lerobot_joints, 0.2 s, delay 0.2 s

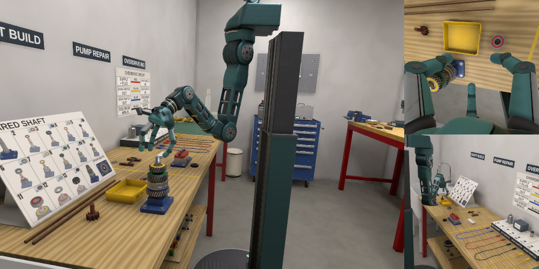R joints -35 3 131 10 -77 166, 396 250 154, 25 19 -95, -59 -75 -31, 80, tips 0 -48 152, 42 24 153, -42 24 152. Torso joints 748. Base. Camera 209 1095 381, 1 -98 -19, -100 -2 4
{"j1.pos": -35.4, "j2.pos": 3.1, "j3.pos": 131.2, "j4.pos": 10.4, "j5.pos": -77.2, "j6.pos": 166.0, "grip.pos": 54, "thumb_x.pos": 0.0, "thumb_y.pos": -48.3, "thumb_z.pos": 152.0, "index_x.pos": 41.6, "index_y.pos": 24.0, "index_z.pos": 152.5, "middle_x.pos": -42.0, "middle_y.pos": 24.3, "middle_z.pos": 152.3, "t1.pos": 747.7, "forward.pos": 0.0, "left.pos": 0.0, "turn_left.pos": 0.0}

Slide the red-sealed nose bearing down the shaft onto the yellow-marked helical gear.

{"j1.pos": -25.5, "j2.pos": -4.2, "j3.pos": 125.9, "j4.pos": 10.9, "j5.pos": -65.7, "j6.pos": 164.3, "grip.pos": 54, "thumb_x.pos": 0.0, "thumb_y.pos": -48.4, "thumb_z.pos": 152.0, "index_x.pos": 41.8, "index_y.pos": 24.4, "index_z.pos": 152.6, "middle_x.pos": -41.7, "middle_y.pos": 24.3, "middle_z.pos": 152.2, "t1.pos": 747.7, "forward.pos": 0.0, "left.pos": 0.0, "turn_left.pos": 0.0}
